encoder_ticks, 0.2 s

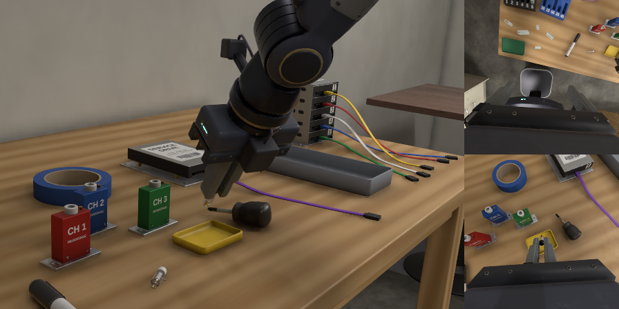R joints 22 31 -6 103 -80 14 -107, 526 -453 75, 48 -27 -84, -49 -87 0, 9. L joints -42 37 0 61 -15 95 42, 444 -45 357, 0 0 -100, 0 -100 0, 110. Torso joints 503. Camera 191 182 308, 43 -86 -26, -89 -46 6
2297,2400,1985,3220,1138,2205,828,9,1569,2471,2045,2745,1880,3130,2529,110,503

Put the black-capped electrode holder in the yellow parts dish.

2273,2411,1945,3250,812,2181,1164,7,1569,2471,2045,2745,1880,3131,2530,110,502
